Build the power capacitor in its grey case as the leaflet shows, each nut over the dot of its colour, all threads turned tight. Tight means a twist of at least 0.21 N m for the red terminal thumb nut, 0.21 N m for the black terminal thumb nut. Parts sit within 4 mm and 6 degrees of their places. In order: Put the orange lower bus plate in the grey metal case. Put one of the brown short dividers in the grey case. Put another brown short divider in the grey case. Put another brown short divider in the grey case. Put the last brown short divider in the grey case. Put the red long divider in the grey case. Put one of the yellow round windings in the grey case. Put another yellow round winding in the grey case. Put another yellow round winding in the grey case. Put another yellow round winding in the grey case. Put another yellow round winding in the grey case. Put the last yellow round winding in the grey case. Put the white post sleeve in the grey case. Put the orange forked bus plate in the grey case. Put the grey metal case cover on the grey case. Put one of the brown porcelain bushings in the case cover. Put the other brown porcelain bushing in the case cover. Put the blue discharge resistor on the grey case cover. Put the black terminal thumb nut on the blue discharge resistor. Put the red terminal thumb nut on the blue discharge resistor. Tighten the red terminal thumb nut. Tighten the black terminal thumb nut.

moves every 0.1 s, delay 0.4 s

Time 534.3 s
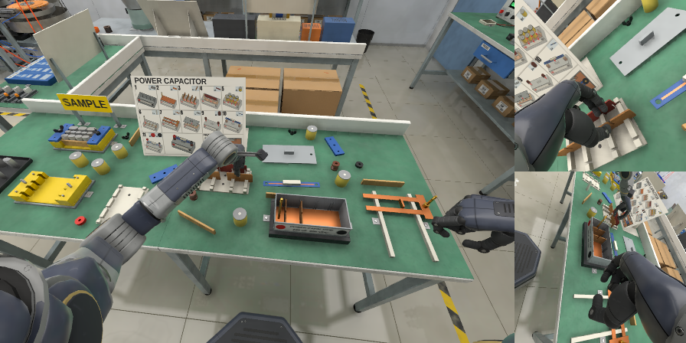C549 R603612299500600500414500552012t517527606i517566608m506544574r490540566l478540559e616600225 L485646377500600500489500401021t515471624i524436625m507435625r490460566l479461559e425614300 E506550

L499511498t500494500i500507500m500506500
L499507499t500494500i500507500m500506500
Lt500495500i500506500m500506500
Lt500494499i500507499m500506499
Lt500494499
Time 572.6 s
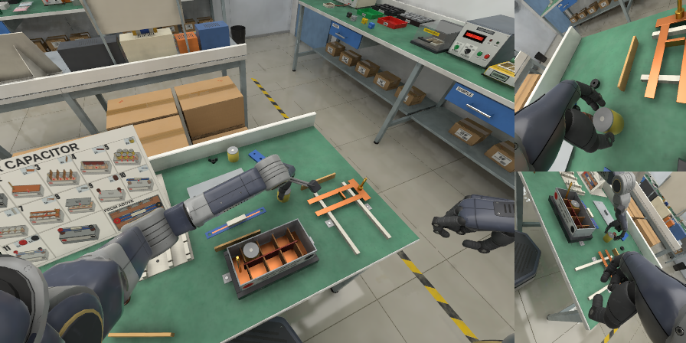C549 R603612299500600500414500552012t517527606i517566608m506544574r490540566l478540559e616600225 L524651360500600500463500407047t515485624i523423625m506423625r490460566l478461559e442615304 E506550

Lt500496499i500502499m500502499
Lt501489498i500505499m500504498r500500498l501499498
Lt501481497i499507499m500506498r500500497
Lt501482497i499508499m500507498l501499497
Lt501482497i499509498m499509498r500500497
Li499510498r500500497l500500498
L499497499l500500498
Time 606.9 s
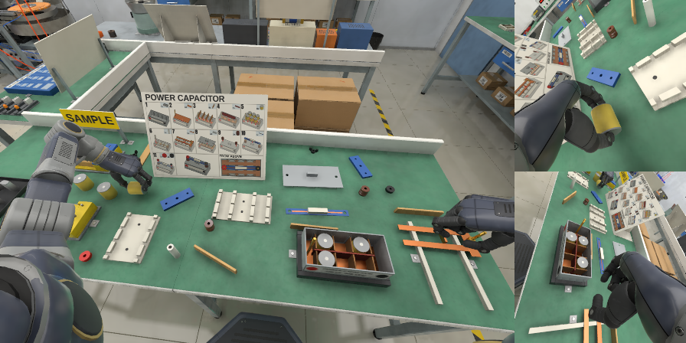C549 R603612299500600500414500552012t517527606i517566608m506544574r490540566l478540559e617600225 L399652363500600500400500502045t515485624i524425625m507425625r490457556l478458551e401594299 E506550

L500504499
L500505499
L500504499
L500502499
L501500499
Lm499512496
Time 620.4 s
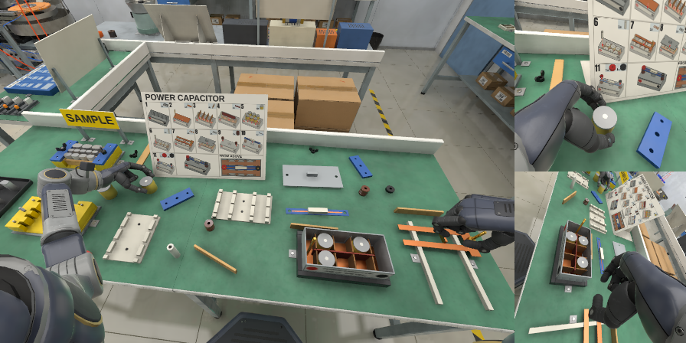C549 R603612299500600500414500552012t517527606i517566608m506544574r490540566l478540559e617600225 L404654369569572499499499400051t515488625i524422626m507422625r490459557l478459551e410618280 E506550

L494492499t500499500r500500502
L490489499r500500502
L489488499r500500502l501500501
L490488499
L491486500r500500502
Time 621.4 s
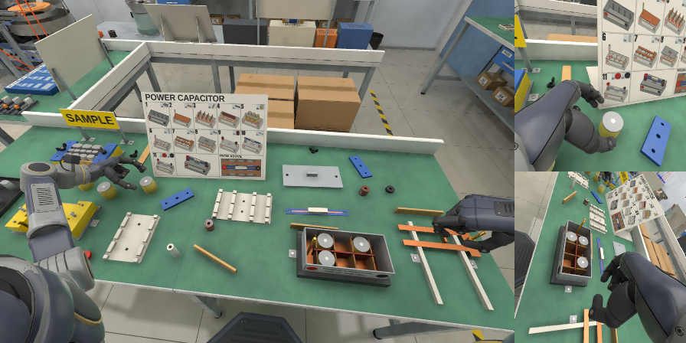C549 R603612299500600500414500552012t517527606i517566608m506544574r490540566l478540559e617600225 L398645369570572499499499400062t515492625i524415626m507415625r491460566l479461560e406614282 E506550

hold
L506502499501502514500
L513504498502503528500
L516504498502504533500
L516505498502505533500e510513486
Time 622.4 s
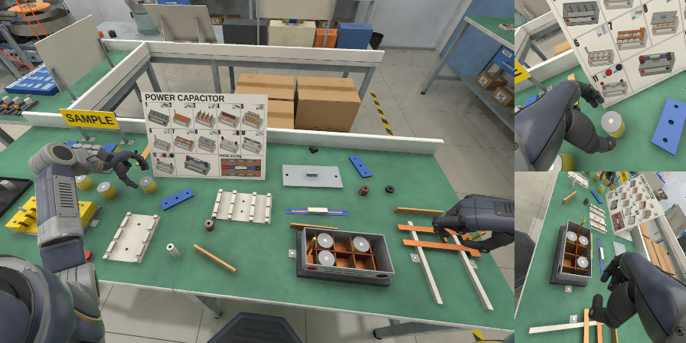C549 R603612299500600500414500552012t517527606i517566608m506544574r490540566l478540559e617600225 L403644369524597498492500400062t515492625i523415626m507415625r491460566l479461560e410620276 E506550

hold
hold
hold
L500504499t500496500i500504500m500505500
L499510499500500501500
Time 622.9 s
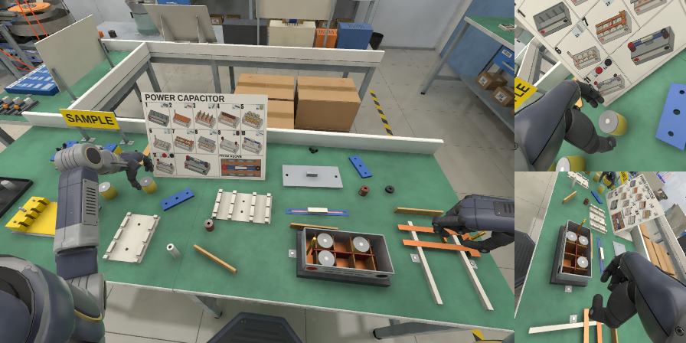C549 R603612299500600500414500552012t517527606i517566608m506544574r490540566l478540559e617600225 L405646369500600500489500401062t515492625i523415626m507415625r491460566l479461560e413624273 E506550

L499512499t500496500i500504500m500505500
L500511499t500496500i500504500m500505500
L500506499t500496500i500505500m500505500
Lt500496500i500505500m500505500
Lt500496500i500505500m500505500
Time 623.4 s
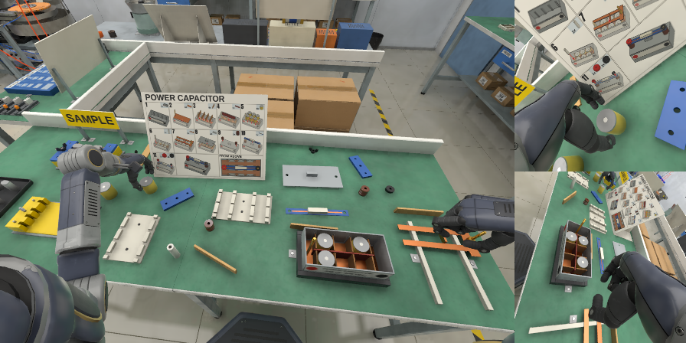C549 R603612299500600500414500552012t517527606i517566608m506544574r490540566l478540559e617600225 L405649369500600500489500401055t515489625i523418626m507419625r491460566l479461560e414624273 E506550

Lt500496500i500506500m500505500
Lt500496500i500506500m500505500
Lt500495500i500506500m499500500
Lt500499500i500502500m500501500
Lt500492499i500504499m500503499r499499499l500500499
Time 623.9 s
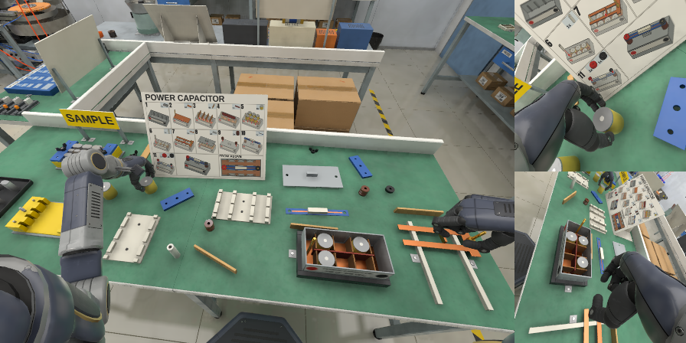C549 R603612299500600500414500552012t517527606i517566608m506544574r490540566l478540559e617600225 L405651369500600500489500401043t515483625i523425626m506426625r491460566l479461560e415625272 E506550

Lt501486497i499507498m500507498r500500497l500500497
Lm500506498l501500497
Lt501486497i499508498m500507498r500500497
Lr500500497l501499497
Lt501486498
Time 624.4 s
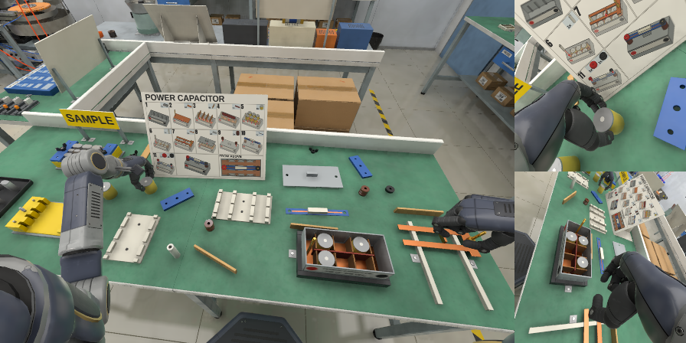C549 R603612299500600500414500552012t517527606i517566608m506544574r490540566l478540559e617600225 L405651369500600500489500401038t515482625i524429626m506428625r490460565l479461559e415625272 E506550

Lr500500497
Lt502485497r500500497l500500498
Lt502484497m500507498l500500498
Li499508498r500499497l500500498
Lt502484497i499509498l500499498
Lt502483497
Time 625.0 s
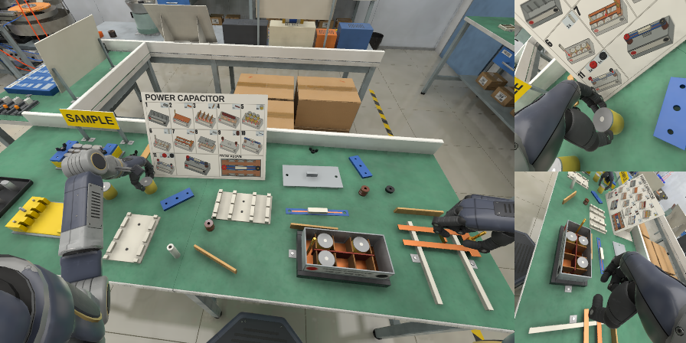C549 R603612299500600500414500552012t517527606i517566608m506544574r490540566l478540559e617600225 L405651369500600500489500401037t515481624i524429625m506429625r491460560l479460554e415625272 E506550

Lm499508498r499499499
Ll500499499
L500497499t502482496r499498499
L500485499i499510498m500508498
L503471499t502481496
L516462497500503500500
L531460494500507499500
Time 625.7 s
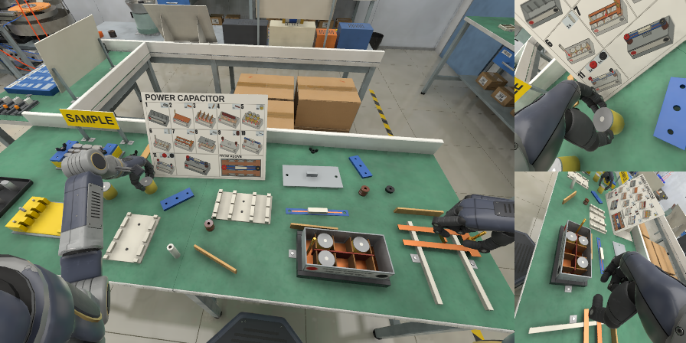C549 R603612299500600500414500552012t517527606i517566608m506544574r490540566l478540559e617600225 L405651369500600500489500401037t515481624i524429625m506429625r490459556l478459551e415625272 E506550

L545471492500512500500e497496508
L555485491499515500500e503500506
L560492491499515500500e508502506
L561495490500515500500e509503506
L560496490500515499500
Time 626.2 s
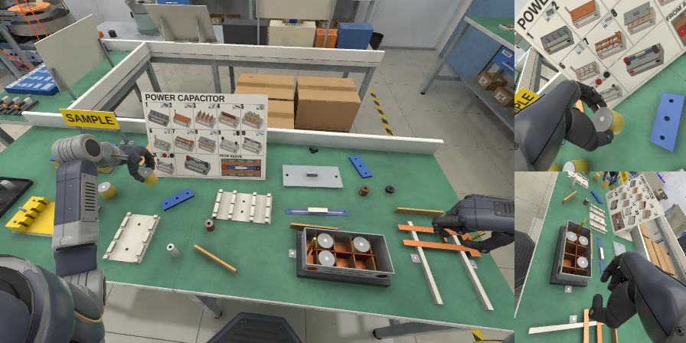C549 R603612299500600500414500552012t517527606i517566608m506544574r490540566l478540559e617600225 L412636368500600500484500401037t516481624i524429625m506429625r490457556l478459551e413622275 E506550

L559496490500515499500
L559496489500515500500
L559496487500515500500
L559495485500515499500
L558495484500515499500e509494518
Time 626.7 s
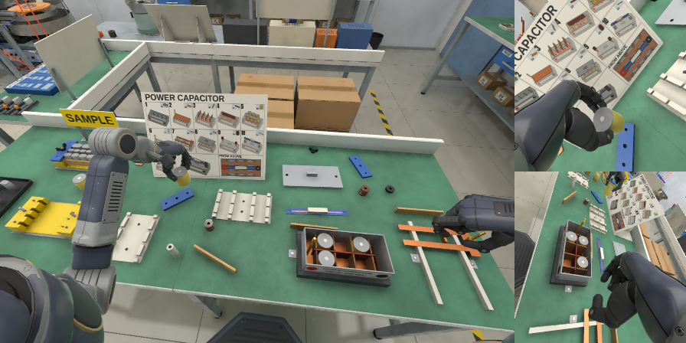C549 R603612299500600500414500552012t517527606i517566608m506544574r490540566l478540559e617600225 L448631362499600500455500411037t516481624i524429625m506429625r490457556l478459551e418623280 E506550

L557495482500515500500e509493519
L556496479500515500500e513494519
L556496477500515499500e516494519
L555495475500515499500e517493520
L554495473500515500500
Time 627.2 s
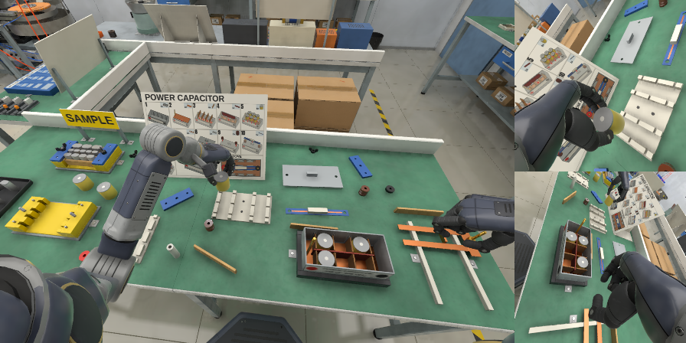C549 R603612299500600500414500551012t517527606i517566608m506544574r490540566l478540559e616600225 L480629355499600500431499428037t516481624i524429625m506429625r490457556l478459551e423621289 E506550

L552495471500515500500
L551496469500515499500
L550496467500515499500
L549495466500515499500
L549495464500515499500
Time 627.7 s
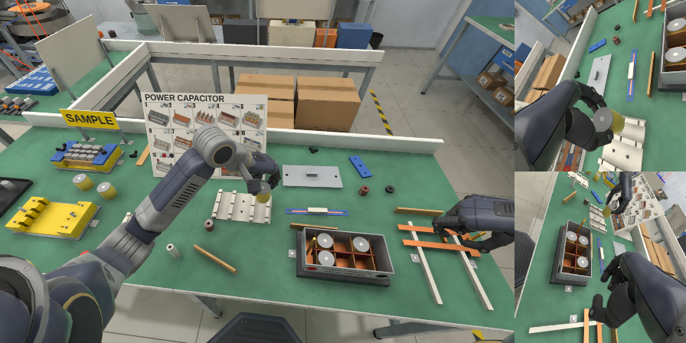C549 R603612299500600500414500552012t517527606i517566608m506544574r490540566l478540559e616600225 L511627341498600500413498450037t516481624i524429625m506429625r490457556l478459551e434617300 E506550

L548496464500515499500e532486515
L547496463500515500500
L547495463500514500500
L547496463500514499500
L546498465500515499500
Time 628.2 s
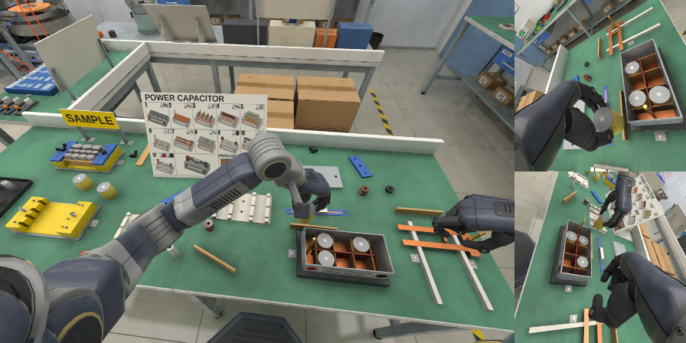C549 R603612299500600500414500552012t517527606i517566608m506544574r490540566l478540559e616600225 L540625323499600500403499478037t516481624i524429625m506429625r490457556l478459551e450612309 E506550

L541502468500514499500
L527511479500509499500
L511518490
L501513497
hold
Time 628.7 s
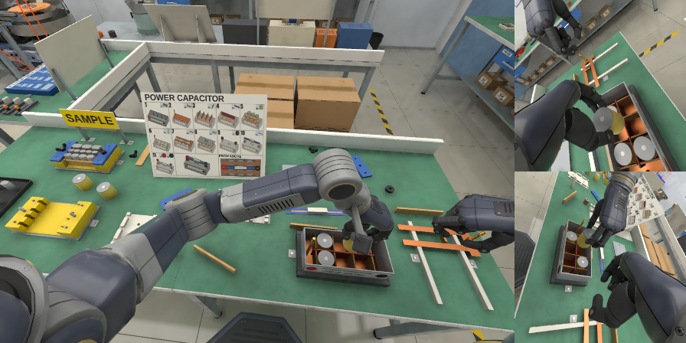C549 R603612299500600500414500552012t517527606i517566608m506544574r490540566l478540559e616600225 L566624303498600500400498506037t516481624i524429625m506429625r490457556l478459551e472604311 E506550

hold
L499500500
hold
L499501500501500499500
L499503500501500498500
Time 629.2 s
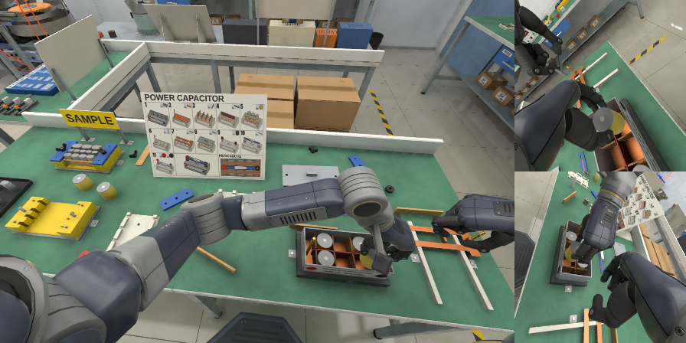C549 R603612299500600500414500551012t517527606i517566608m506544574r490540566l478540559e616600225 L571629299499600500401499511037t516481624i524429625m506429625r490457556l478459551e474605309 E506550

L499506499
L499509499
L499512500e496503499
L499513500e496503499
L499513499
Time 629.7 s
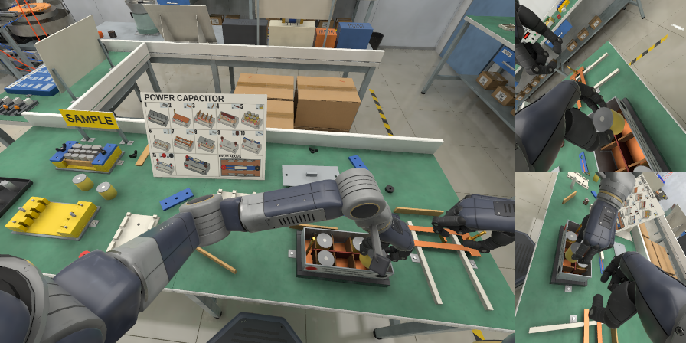C549 R603612299500600500414500552012t517527606i517566608m506544574r490540566l478540559e616600225 L571631299500600501401500511037t516481624i524429625m506429625r490457556l478459551e473607308 E506550

L498512499
L498507499
hold
hold
hold
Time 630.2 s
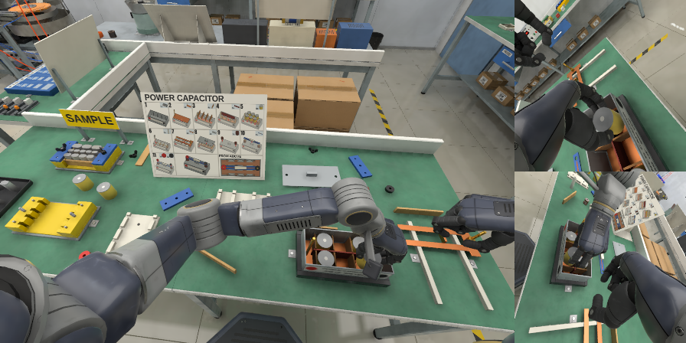C549 R603612299500600500414500552012t517527606i517566608m506544574r490540566l478540559e616600225 L571638299500600501401500511037t516481624i524429625m506429625r490457556l478459551e471609307 E506550

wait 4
L498506500
L498513500
L499515499
L499513498
L499507498
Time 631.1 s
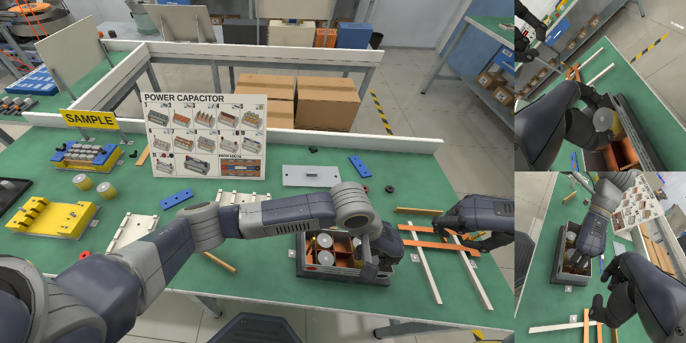C549 R603612299500600500414500552012t517527606i517566608m506544574r490540566l478540559e616600225 L571639299501600501401500511037t516481624i524429625m506429625r490457556l478459551e470610306 E506550

L499502499
Li498511498m500509497
hold
Lt501486498i498508499m500507498
L499500500t500495499i500503499m500502499
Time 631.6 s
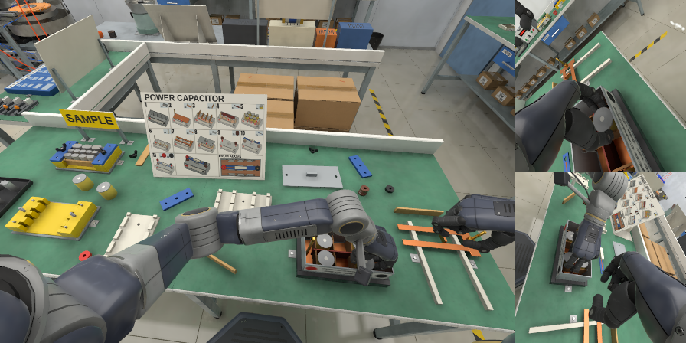C549 R603612299500600500414500552012t517527606i517566608m506544574r490540566l478540559e616600225 L571645299501600501401500511037t516481624i524429625m506429625r490457556l478459551e469612304 E506550

L499499500t500501500i500499500m500499500
L499498500t500502500i501497500m500497500
L499495499t500503500i500496500m500496500
L499481499t500503500i500495500m500496500
L498466499t500510500i500488500m500488500r500500503l500500503
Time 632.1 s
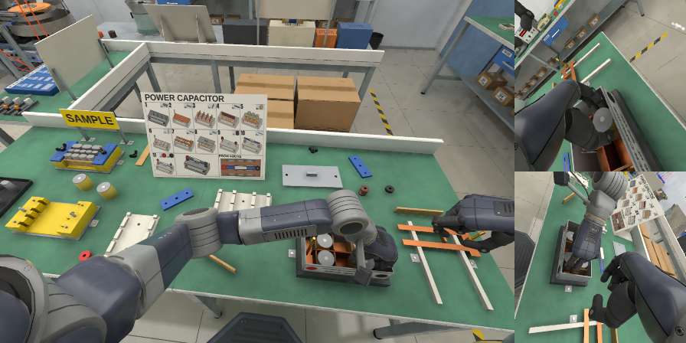C549 R603612299500600500414500552012t517527606i517566608m506544574r490540566l478540559e616600225 L571645300501600501401500511038t515482625i524429626m506429625r490457556l478459551e470612305 E506550

L494452501t500507500r500501504l500501503e505481515
L487444503500499500500i499493500r500502507l501502506e502478517
L473446507500496500500r500501504l500501504e492483515
L459456512500492500500r500499504l500500503e480492512
L448473515500487500500r500500502l500500502e468503507
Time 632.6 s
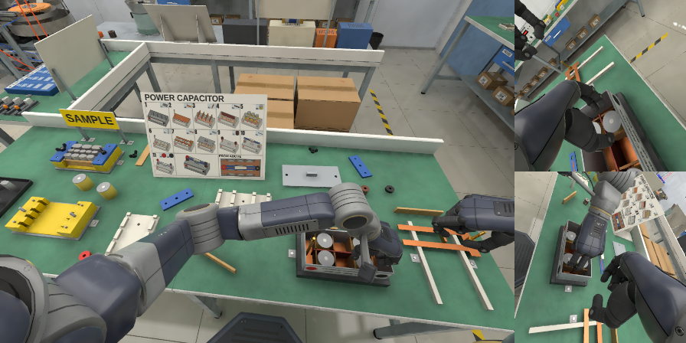C549 R603612299500600500414500552012t517527606i517566608m506544574r490540566l478540559e616600225 L570635300501600501401500511055t515489625i524419626m506420625r490458557l478459552e471607308 E506550

L441488517500485500500r500500502
L438500518499485501500
L438507519499485501500r500500501l501500501
L438509518499486501500r500501501
L438510518500486501500e456521472
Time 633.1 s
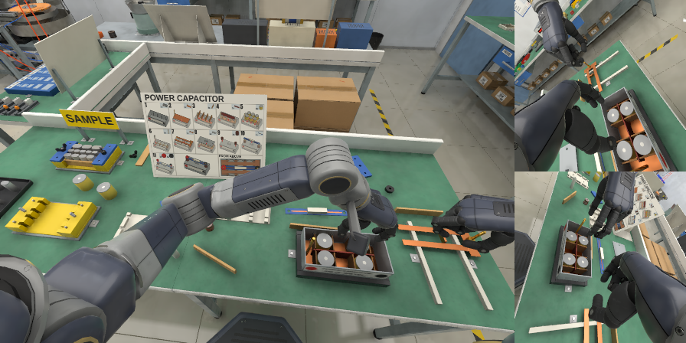C549 R603612299500600500414500552012t517527606i517566608m506544574r490540566l478540559e616600225 L551613306501600502400502496062t515492624i523415626m506415625r490459564l478460558e457606313 E506550

L438510518500486501500r500501501l500501501e459519468
L438509519500487501500
L438510519500487501500
L439510518499486500500
L439510518499486500500
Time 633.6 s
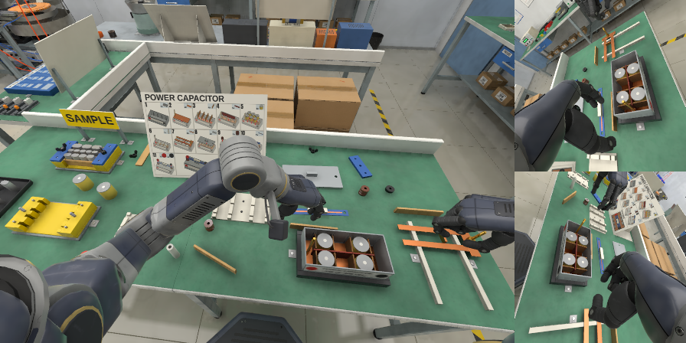C549 R603612299500600500414500552012t517527606i517566608m506544574r490540566l478540559e616600225 L517616316501600502405501469062t515492624i523415626m506415625r490460565l479460559e433618299 E506550

L438509519500486501500
L438510519500486501500e491507470
L438510519500487501500e492504474
L438509519500487501500e494502480
L438509518500486500500e495501485
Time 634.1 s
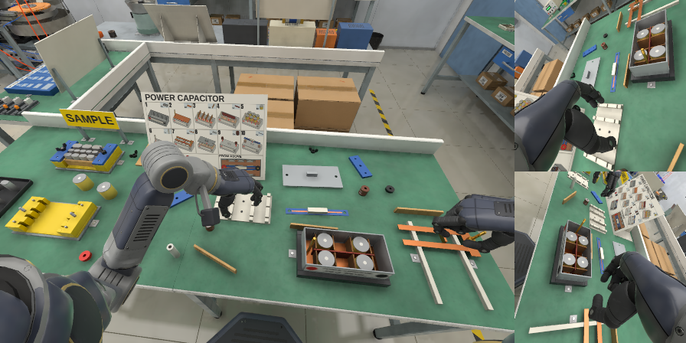C549 R603612299500600500414500552012t517527606i517566608m506544574r490540566l478540559e617600225 L484621327501600501416501446062t515492624i523415626m506415625r490460566l479461560e423627277 E506550

L439509518500486500500
L439509518500486501500
L439509518500486501500
L439509518500487501500
L439509518500487501500e483491501
